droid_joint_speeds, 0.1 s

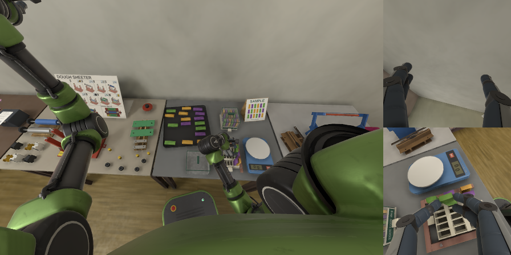R joints -17 -18 131 -59 -95 -164, 322 -322 103, -27 -62 -74, -87 48 -9, 21, tips 0 -20 146, 12 20 147, -12 17 146. L joints 11 63 114 -4 -110 -7, 714 346 728, 94 17 28, 26 16 -95, 126, tips 0 75 145, 12 -74 147, -12 -74 147. Torso joints 589. Base. Head -14 57. Camera 101 -16 781, 53 -13 -84, -24 -97 0

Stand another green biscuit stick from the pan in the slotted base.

[0.02, -0.01, -0.05, 0.01, 0.05, 0.04, 0.95, 0.000, 0.000, 0.000, 0.000, 0.000, 0.000, 0.000, 0.000, 0.000, 0.00, 0.00, 0.00, 0.00, 0.00, 0.00, 0.00, 0.000, 0.000, 0.000, 0.000, 0.000, 0.000, 0.000, 0.000, 0.000, 0.000, 0.000, 0.000, 0.00, 0.00, 0.00]
